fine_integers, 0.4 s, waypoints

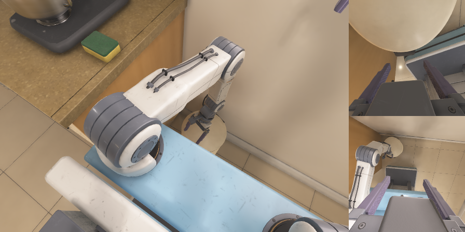R 578 -68 1170, 0 0 -100, 0 -100 0, 80. L 557 153 442, -38 14 -91, -35 -94 0, 80. Camera 213 34 1343, 38 25 -89, 54 -84 0
57811,-6803,116957,31416,-2,1,8000,55671,15341,44158,-29565,5325,6313,8000

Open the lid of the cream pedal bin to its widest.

57813,-6789,116959,31415,-1,2,8000,50945,17638,33778,-29568,5323,6304,8000
